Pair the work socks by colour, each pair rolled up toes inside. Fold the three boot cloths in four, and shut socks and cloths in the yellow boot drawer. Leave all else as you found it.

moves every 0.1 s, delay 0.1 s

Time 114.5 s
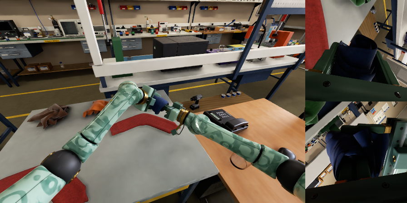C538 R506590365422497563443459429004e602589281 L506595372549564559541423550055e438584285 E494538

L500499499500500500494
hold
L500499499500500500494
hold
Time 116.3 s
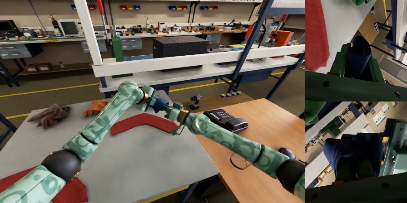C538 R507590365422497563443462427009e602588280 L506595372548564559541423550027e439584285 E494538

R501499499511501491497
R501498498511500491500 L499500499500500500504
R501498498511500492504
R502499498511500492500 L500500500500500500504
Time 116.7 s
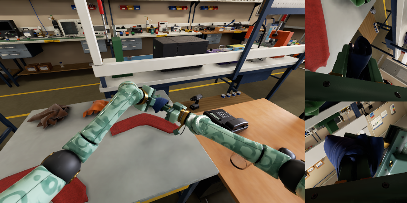C538 R507590364422498563439479424005e603588280 L506595372549564560540423550024e438584285 E494538

R502499498511501491500
R502499498511501491500 L500499500500500501504
R502499498511500491500
R502500498510500492500 L500499499500500500504
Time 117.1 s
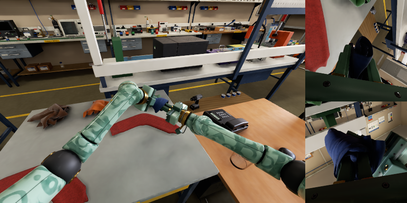C538 R508590364422497563437503423008e604588280 L506595372548564559541423550020e439584285 E494538

R503500497
R504499496502500499500 L499500499500500500504
R504499496
R504500495
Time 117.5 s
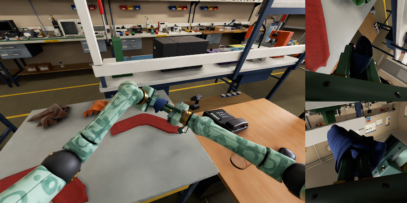C538 R509590363422497563437510423008e604589278 L506595372548564559541423550018e439584285 E494538

R504499496 L500499500
R504499496 L500499500500500500504
hold
L500499499
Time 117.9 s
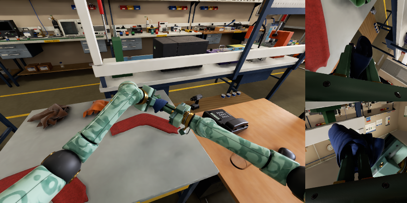C538 R511590361422497563437510423008e606589276 L506595372548564559541423550017e439584285 E494538

R500499499
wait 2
R502500498
R505500496
R507499494
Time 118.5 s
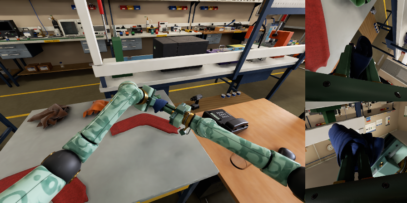C538 R512590361422497563437510423008e607589275 L506595372548564559541423550017e439584285 E494538

R507499493
R507500493
R508499493
R509500492
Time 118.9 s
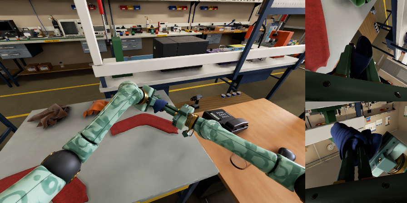C538 R515590358422497563437510423008e609590272 L506595372548564559541423550017e439584285 E494538

R510499491
R510500490
R510500491
R508499493
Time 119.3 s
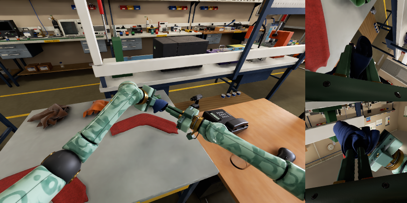C538 R519590355422497563437510423008e611591267 L506595372548564559541423550017e439584285 E494538

R506499494
R503499496
hold
hold
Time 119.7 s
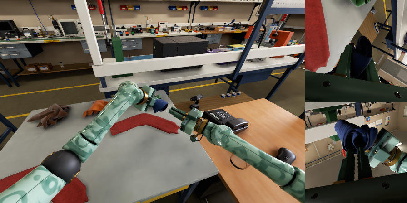C538 R522590352422497563437510423008e613592264 L506595372548564559541423550017e439584285 E494538

R501500501500498497538 L493498497
R502501501501495493500 L485497495
R503502500502492490500 L479497492
R503503500502491488500 L476497489e477505494
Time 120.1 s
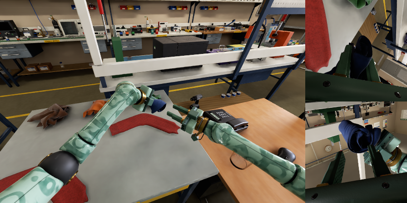C538 R522591353419502559442515420046e614589266 L501594370548564560541423550017e434586283 E494538

R504503501502490486500e504488511 L477498488
R504503502502490486500e502488511 L480499488
R504503502502490486500e502487512 L483499486
R505503501502489486500e502486513 L485499484
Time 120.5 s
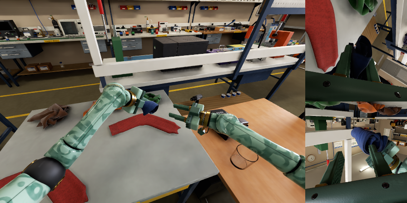C538 R524592354413517547458528413046e616584271 L492594365548564560541423550017e425588279 E494538

R506503501502490486500 L486500482
R506503501502490487500 L487500480
R506503501503490487500 L488500477
R505503501502490486500 L491500476
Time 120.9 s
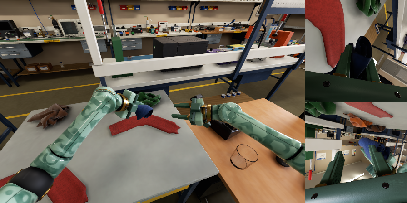C538 R527594354412533534479537410046e616578276 L486593357548564560541423550017e418592274 E494538

R505503502502490486500 L494500477
R505503501502490486500 L496500478
R504503500502490486500 L498500479
R502503500502490486500 L500499480
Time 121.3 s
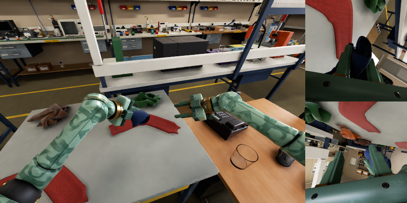C538 R529595355416548524498542409046e614574281 L484594348548564560541423550017e414594270 E494538

R501503501502490487500 L503500482500502500500
R501503501502490487500 L505500484500503500500
R501503500503490486500 L506500484500504499500
R502503500503490486500 L507500483500504499500
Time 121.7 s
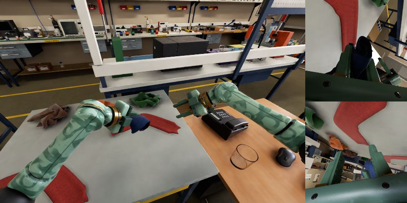C538 R529597355425565513523543413046e609568289 L485593340550564558542423548017e411596266 E494538

R501502500502490486500 L507500483501504499500
R501502501502490486500 L507501484501504500500
R501502501502490486500 L507501484500504500500
R502502501502490486500 L508500484500504499500
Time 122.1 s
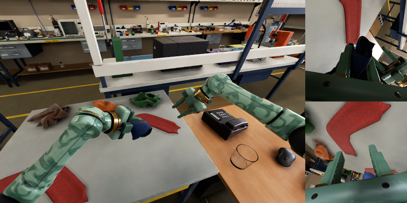C538 R530598356437578506542540419046e605565293 L487594333554563556544422545017e410597264 E494538

R502502501502490486500 L508501484500503499500
R502502501502490487500 L508501484501503499500
R502502502503490487500 L508501485501504500500
R502502502503490486500 L509501486500503500500
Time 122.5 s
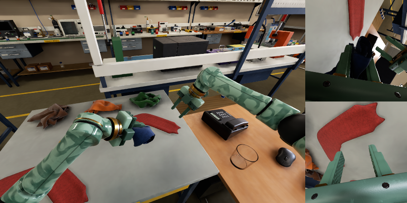C538 R531599356456590499564531429046e597559300 L491594326558562554545421542017e410599261 E494538

R501502501502490486500 L510501487
R500502501502490486500 L512502488
R498501501503490486500 L514502489500501500500
R497501501503490487500 L516502490
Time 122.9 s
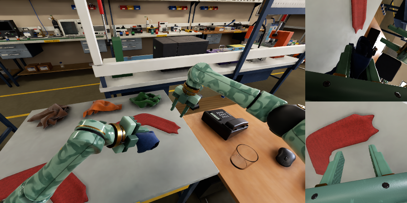C538 R531601357476597498579518441046e590555304 L496595320559562552546421541017e413601260 E494538

R496501500502490487500 L517503490
R497501500502491487500 L517503491
R497500500502493489500 L514502493
R498499501502495492500 L510501496
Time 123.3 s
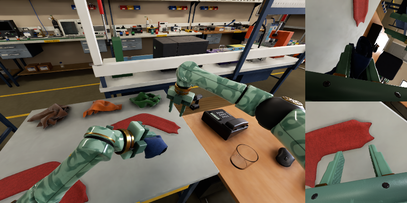C538 R530601358493600499588506452046e584553307 L503596317559562552546421541017e418603260 E494538

R499500500501497496500 L506501497
hold
hold
hold
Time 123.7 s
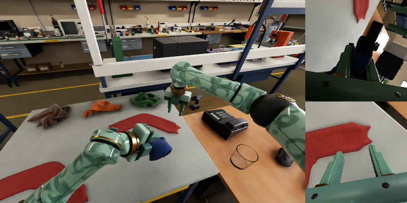C538 R529601358500600500590500457046e581552308 L506597316559562552546421541017e420604260 E494538

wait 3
E503508
E510529
E519554
E523566
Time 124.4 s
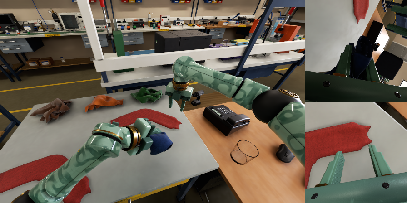C541 R532600358500600500589500455046e583550307 L507596317560562551547421540017e421603263 E496542

E519554
hold
hold
hold
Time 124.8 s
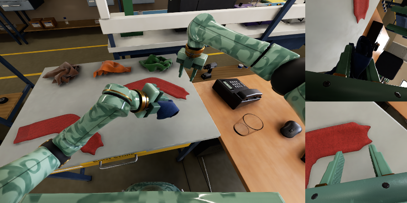C554 R542596358500600500585500448046e589546303 L514591319564562546550421536017e424598272 E500554

hold
hold
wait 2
L500499500e494494506
Le483482517
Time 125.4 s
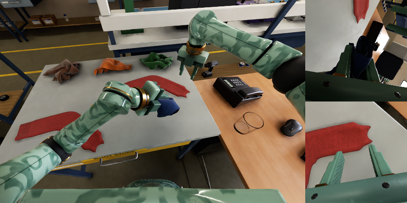C554 R542596358500600500585500448046e589546303 L514591319564562546550421536017e423597274 E500554

Le476472523
Le476468524
L500499499e479466523
Le482465522
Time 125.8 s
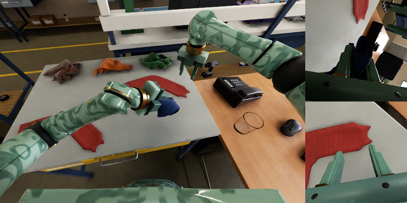C554 R542596358500600500585500448046e589546303 L515591319564562546550421536017e413585283 E500554

Le485464521
L499499500500500500500e490473515
Le496487506
L500499499
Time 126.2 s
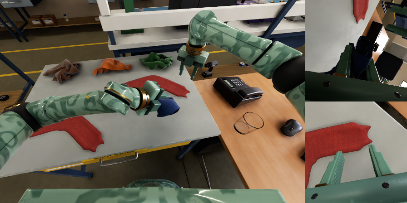C554 R542596358500600500585500448046e589546303 L514591319564562546550421536017e409574289 E500554

hold
hold
hold
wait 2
L506500500
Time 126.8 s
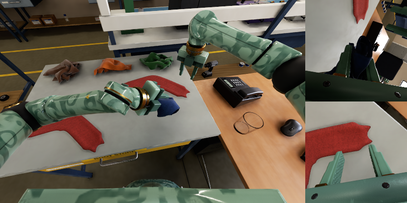C554 R542596358500600500585500448046e589546303 L514591319564562546550421536017e409574289 E500554

L513500500
L520501501
L524502501
L526503501
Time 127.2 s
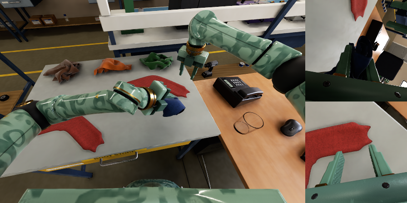C554 R542596358500600500585500448046e589546303 L521592320564562546550421536017e414575291 E500554

L525505501
L524506501e523504505
L524507501e523503504
L524508501e522504502
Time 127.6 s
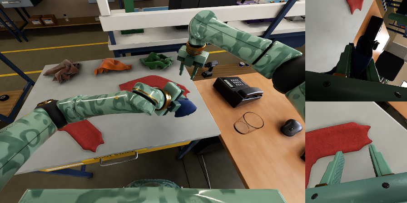C554 R542596358500600500585500448046e589546303 L532594320564562546550421536017e425577293 E500554

L524509501e522505500
L523511500e521506499
L522512501501500500500e521506498
L522513501e520505497
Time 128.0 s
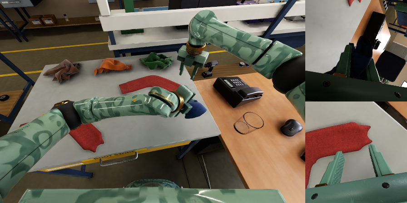C554 R542596358500600500585500448046e589546303 L542599321564562546550421536017e435579294 E500554

L521514501
L519516500
L515518500
L508521501
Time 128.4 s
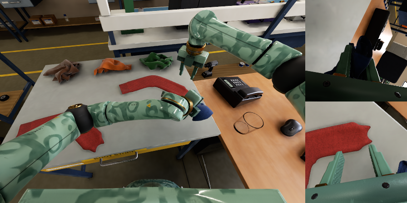C554 R542596358500600500585500448046e589546303 L552607322564562546550421536017e445583292 E500554

L499522501
L489520502
L483515504e482503499
L483510504e483500501
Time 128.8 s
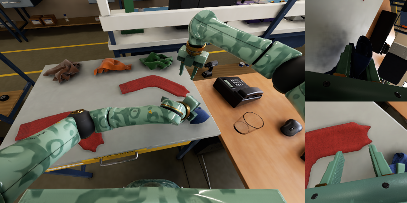C554 R542596358500600500585500448046e589546303 L549616323564561547550421536017e442585290 E500554

L488504503
L494501501
hold
hold
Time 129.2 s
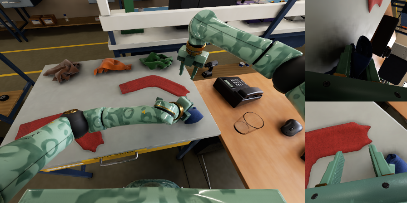C554 R542595358500600500585500448046e589546303 L545617324564561547550421536017e439585289 E500554

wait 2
L497500498
L495501496
L494501495
L494502496
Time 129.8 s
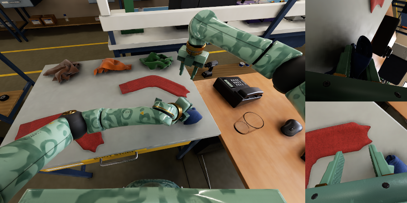C554 R542595358500600500585500448046e589546303 L544617323564561546550421536017e437586289 E500554

L494502496
L495501496
hold
L499500499
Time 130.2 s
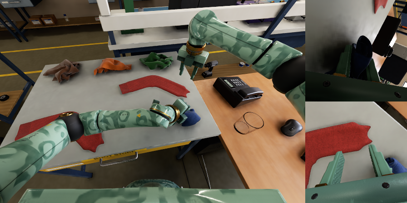C554 R542595358500600500585500448046e589546303 L542618322564561547550421536017e435587288 E500554

hold
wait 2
L501497500500500500525
L503495502
L504494502
